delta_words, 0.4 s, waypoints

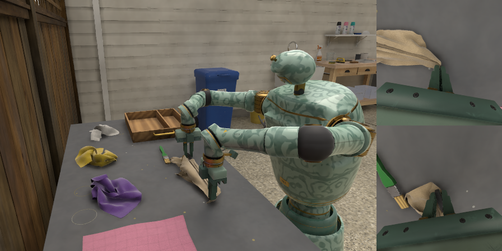R 0 535 1114, 1 100 -1, 98 -1 22, 14. L 80 522 770, 0 100 1, 32 1 -95, 2. Base. Camera 563, 0 33 94, 100 0 0

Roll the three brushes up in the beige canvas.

R left 4 away 12 tipaway 0 close 5 L near 3 tipnear 1 open 1 B500500500
